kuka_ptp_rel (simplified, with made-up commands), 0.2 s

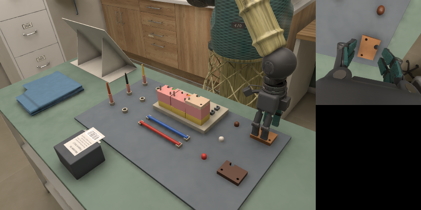R joints 130 -15 35 95 -28 -39 -16, 660 204 58, -1 0 -100, -96 29 1, 70. Torso joints 647. Base. Camera 1342 215 618, -70 -42 -58, -45 89 -10

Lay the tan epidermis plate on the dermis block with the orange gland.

PTP_REL {A1 -0.25, A2 0.22, A3 0.13, A4 -0.11, A5 -0.47, A6 -0.17, A7 0.25}
SET_torso({t1 -1.1})
